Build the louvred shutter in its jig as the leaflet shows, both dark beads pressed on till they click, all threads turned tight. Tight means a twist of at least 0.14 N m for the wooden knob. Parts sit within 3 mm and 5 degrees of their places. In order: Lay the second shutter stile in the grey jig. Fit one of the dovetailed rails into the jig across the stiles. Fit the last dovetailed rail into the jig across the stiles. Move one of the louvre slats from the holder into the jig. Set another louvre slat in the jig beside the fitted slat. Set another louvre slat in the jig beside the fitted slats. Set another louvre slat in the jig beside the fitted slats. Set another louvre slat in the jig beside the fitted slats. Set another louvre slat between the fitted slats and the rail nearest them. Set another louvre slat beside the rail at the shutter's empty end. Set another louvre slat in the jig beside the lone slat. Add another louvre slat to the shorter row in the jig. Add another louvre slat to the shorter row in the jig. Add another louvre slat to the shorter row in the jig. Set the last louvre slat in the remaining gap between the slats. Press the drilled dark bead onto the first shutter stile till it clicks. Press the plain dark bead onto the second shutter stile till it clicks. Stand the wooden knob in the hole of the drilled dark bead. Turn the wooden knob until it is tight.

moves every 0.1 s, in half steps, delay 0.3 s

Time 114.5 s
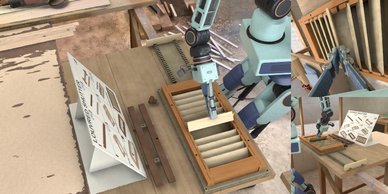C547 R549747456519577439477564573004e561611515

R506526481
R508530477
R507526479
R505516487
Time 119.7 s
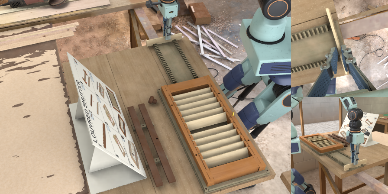C547 R513754584499600501471499596012e551616543

hold
hold
R500498500
R500486500
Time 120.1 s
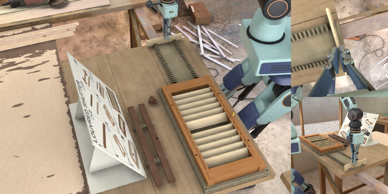C547 R513754584499600501470499595004e551616543

R500472500
R500456500
R501448494
R510448462494500499500
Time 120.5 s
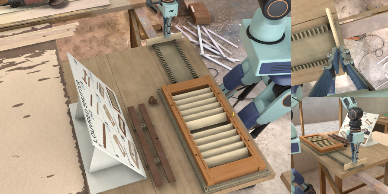C547 R513752584499600501470499595004e552615543

R522460427487500495500
R527480405483500493500e532478474
R531496394483500493500
R531504389481500494500
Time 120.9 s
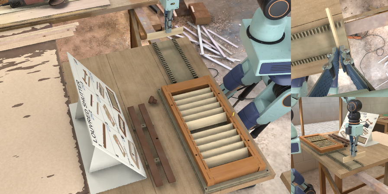C547 R514742579499600498470502595004e559609540

R531504389481500494500
R531502389481500494500
R532502392481500494500
R531502394481502494500
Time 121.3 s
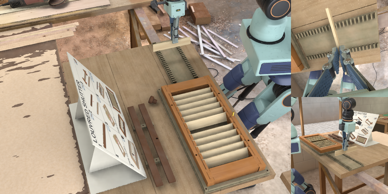C547 R521741556504599485470515594004e566605535

R530504391481500494500
R531502389481500494500e502500483
R530502391481500494500e501502482
R530502391481500494500e497504485
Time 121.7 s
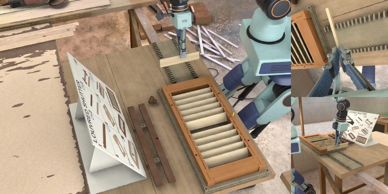C547 R528741532508596472472529591004e570603533

R529502393481500494500e494504485
R529502393480500496500e493506484
R530502391480502496500e489508483
R530502391481502494500e486510481
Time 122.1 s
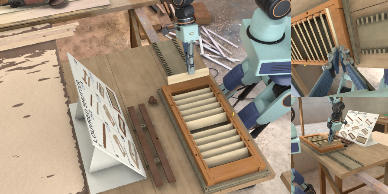C547 R534742507513591460473543586004e570603529

R529504393481500494500e482514479
R528506395481500494500e479518477
R527508401482500495500e475520475
R521516425488500498500e472520476
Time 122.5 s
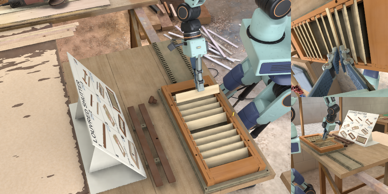C547 R540742487516584449475554581004e569605524

R514524450
R505518475497502501500
R500506491
hold
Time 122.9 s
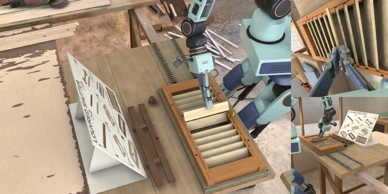C547 R547745465519577439477564574004e564609519

R499500502
hold
hold
hold
R499500502
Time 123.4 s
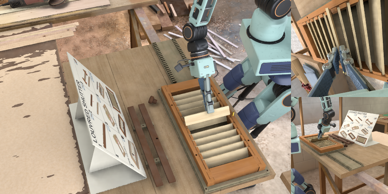C547 R547747463519577439478564573004e562610517

hold
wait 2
R500506496498498499500
R502510492
R502512492
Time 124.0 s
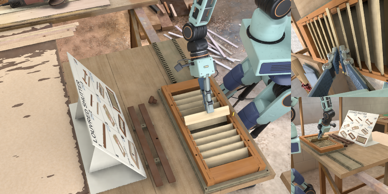C547 R547747463518577439478564573004e562610517

R503514495
R504518489
R505520482
R505514487
